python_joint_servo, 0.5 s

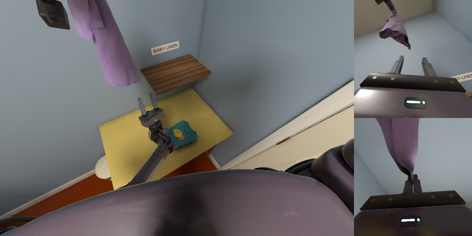R joints 163 0 -100 100 -76 -26 17, 480 104 887, 99 13 11, -14 98 16, 2. L joints 7 -7 -39 70 69 68 -8, 501 56 458, 46 10 88, 58 -79 -21, 50. Torso joints 942. Base. Camera 124 -12 841, 54 -10 -83, -18 -98 0
right.servo_j([2.852, 0.006, -1.747, 1.744, -1.331, -0.452, 0.295])
right.gripper.move(0.002)
left.servo_j([0.129, -0.128, -0.678, 1.217, 1.208, 1.183, -0.137])
left.gripper.move(0.050)
torso.move(0.942)
base.move(0.000, 0.000, 0.000)

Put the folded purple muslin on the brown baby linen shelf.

right.servo_j([2.861, 0.036, -1.743, 1.770, -1.265, -0.452, 0.267])
right.gripper.move(0.004)
left.servo_j([0.138, -0.108, -0.642, 1.229, 1.203, 1.224, -0.338])
